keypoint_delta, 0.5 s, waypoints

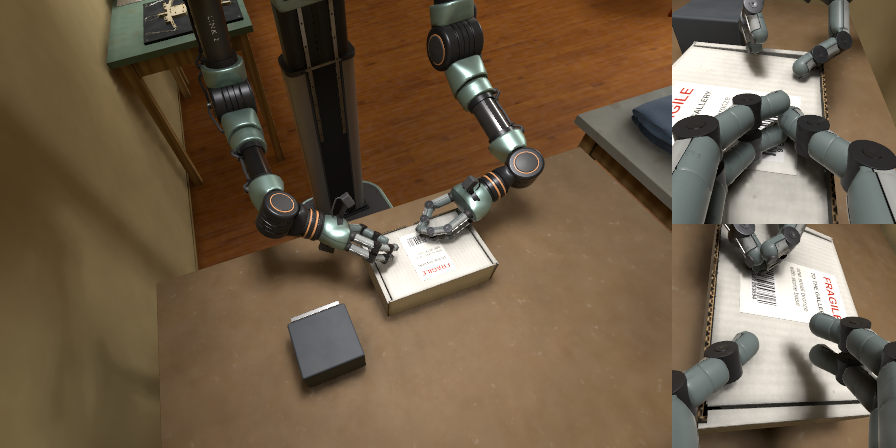R 34 666 408, 88 48 -5, 21 -47 -86, 33, tips 0 -26 145, 12 25 147, -12 25 146. L 119 670 448, -88 31 -37, -39 0 92, 0, tips 0 5 145, 12 -4 146, -12 -4 146. Base. Camera 763, -9 81 57, 99 10 0

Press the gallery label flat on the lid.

R494487499491521536507486465t500471499i500513500m500513500 L523484506491509529515509474t500522501i500478501m500476501 B500500500
